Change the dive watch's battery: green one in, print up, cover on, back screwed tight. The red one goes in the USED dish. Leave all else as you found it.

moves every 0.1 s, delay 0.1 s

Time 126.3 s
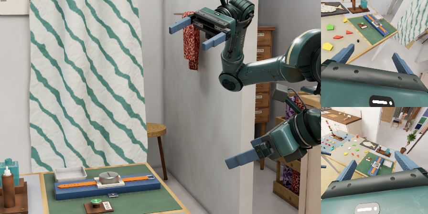C511 R516517563427535442432468566110e561551647 L539570483429547552556493583110e629592427

hold
B505500500
B517501500
B528502500
B531503500
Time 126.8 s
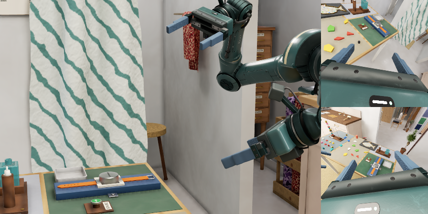C511 R510517562427535442432468566110e555551645 L533569481429547552556493583110e623592425

B522502500
hold
hold
hold
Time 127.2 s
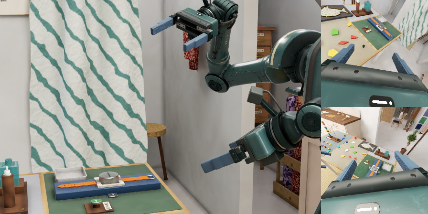C511 R505517559427535442432468566110e549551643 L528569479429547552556493583110e617592423

hold
hold
hold
hold
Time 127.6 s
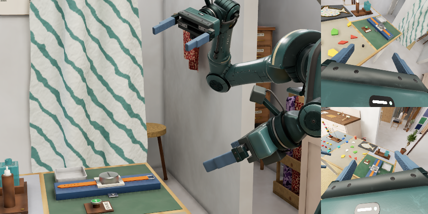C511 R505517560427535442432468566110e550551643 L528570480429547552556493583110e618592423

hold
R494507497496504492460
R487514493491508483460
R480522489487512475460
R476527487484516470466
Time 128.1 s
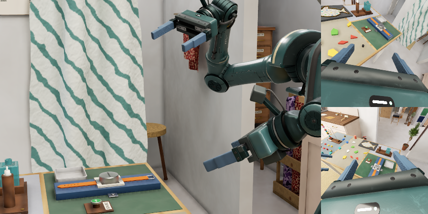C511 R501521558429542444433484573094e544552639 L528570479429547552556493583110e618592423

R475531486483520466500
R475532487484522466500
R475533487485525467500
R476534488486526468500
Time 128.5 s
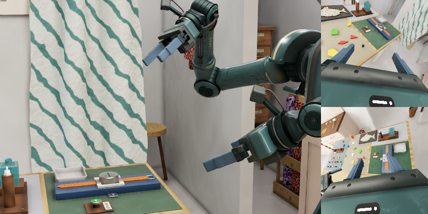C511 R491534552439563452462530587064e535555627 L528570479429547552556493583110e618592423

R477534488488528469500
R479534489489530471500e487501476
R480535489490532472500e489496481
R480536490492534473500e490494484
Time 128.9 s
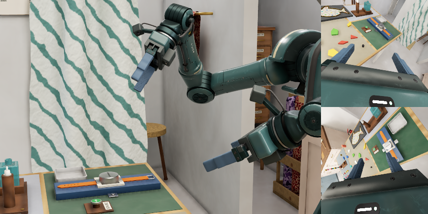C511 R481548547453580463518550585064e529555616 L528569479429547552556493583110e618592423

R481536490494535474500e489494480
R482536491495536476500e490495479
R484537492497537477500e491496478
R485538493498538478500e491495477
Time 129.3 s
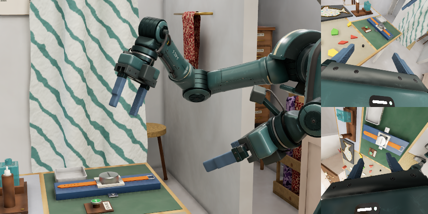C511 R474564543469592476573539556064e525553607 L528570479429547552556493583110e618592423

R486539493500539480500e491497473
R487539494503539482500e494503469
R489539495505539484500
R491537496505536486500
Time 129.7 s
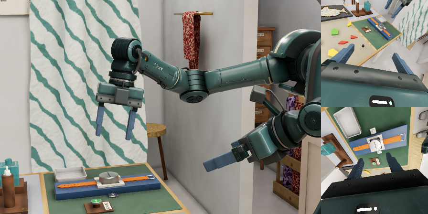C511 R468581540488599491599512506064e522553594 L528570479429547552556493583110e618592423

R493532497505527490500
R495526497504518494500
R497514498502510497500
R499505500
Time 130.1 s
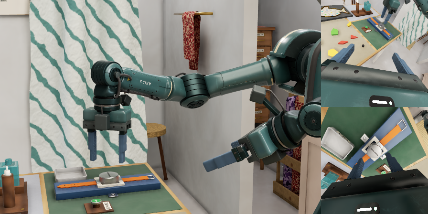C511 R465593538500600500596500471064e521554585 L528570479429547552556493583110e618592423

hold
hold
R501508501500496501500
R502516503500494501500
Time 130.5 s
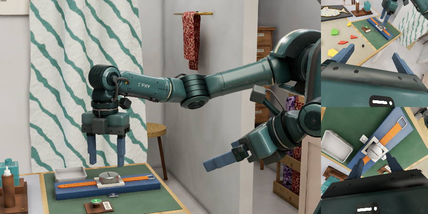C511 R465594539500600500595500470064e522555586 L528570479429547552556493583110e618592423

R502518503500495500500
R501515501499497500500
R501512500
R500509500
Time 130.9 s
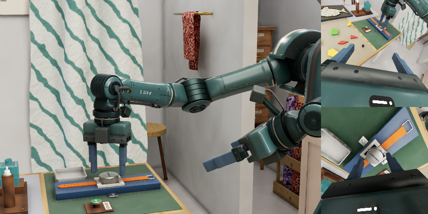C511 R466601539500600499597500476064e523558587 L528570479429547552556493583110e618592423

R500505500
hold
hold
R500500500500500500472
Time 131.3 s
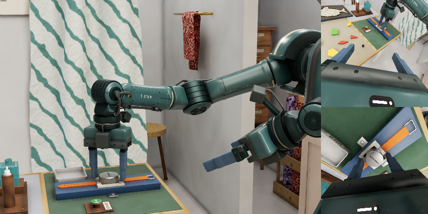C511 R466602539500600499597500476064e523559587 L528570479429547552556493583110e618592423

hold
hold
hold
hold
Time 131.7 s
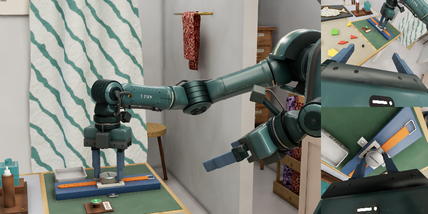C511 R466603539500600499597500476048e523559587 L528570479429547552556493583110e618592423

hold
R500500500501496500500
R500500500501492500500
R500500500500490500500
R500500501500487500500
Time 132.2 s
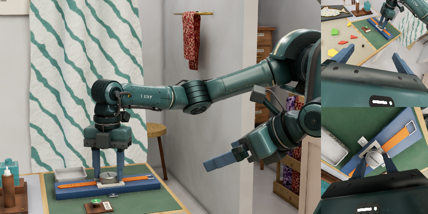C511 R466602539500600500598500482048e523558587 L528570479429547552556493583110e618592423

R500500501500471500500
R500500500501455501500
R500500500501447501500
R499500500501445501500
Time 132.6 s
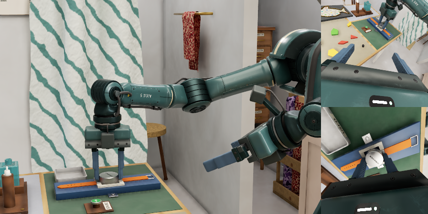C511 R466602539500600500596500529048e522556588 L528570479429547552556493583110e618592423

R499500501500445501500
R499500501500445501500
R499499500500446501500
R499499500500446502500
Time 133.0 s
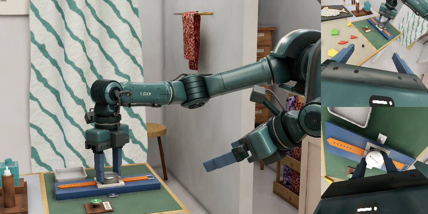C511 R466602540501600500546500589048e522554589 L528570479429547552556493583110e618592423

R499499500500445502500
R499499500500445501500
R499499500501445501500
R499499500501445501500
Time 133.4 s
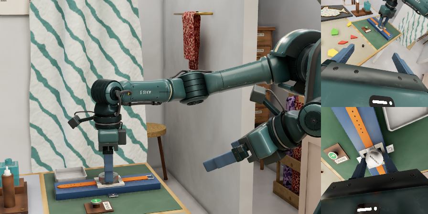C511 R466602540500600500469500595048e521552590 L528570480429547552556493583110e618592423

R499499499500446501500
R499499499500446501500e500499501
R499499499500446501500
R500499499500446501500
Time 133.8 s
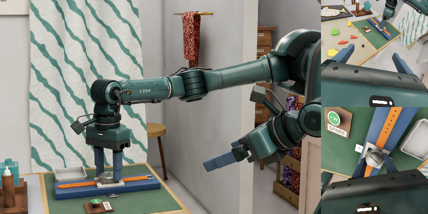C511 R466602540500600500410500544048e521551590 L528570480429547552556493583110e618592423

R500499499500446501500
R500499499500445501500
R500500499500445501500
R500500499500446501500
